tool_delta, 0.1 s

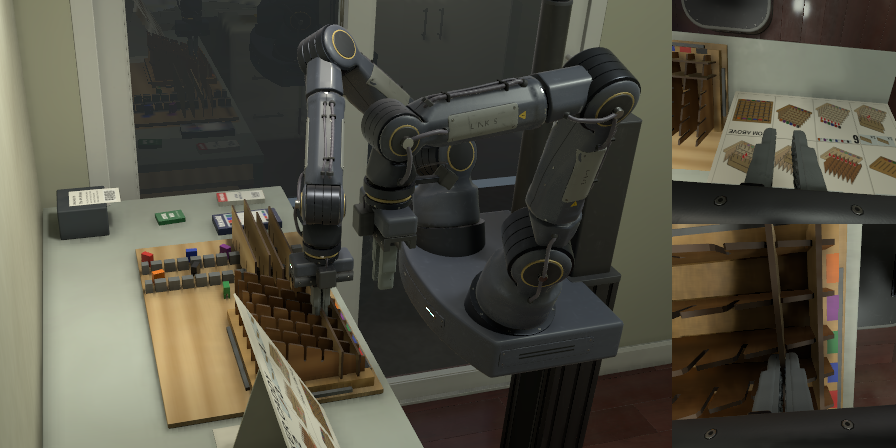R 3 907 1352, 0 100 0, 96 0 28, 3. L 90 642 1051, 0 100 0, 28 0 -96, 14. Base. Camera 987, 2 47 88, 100 -4 0

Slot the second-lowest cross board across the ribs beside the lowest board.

R500500503501500500510 L500500500500500500500 B500500500
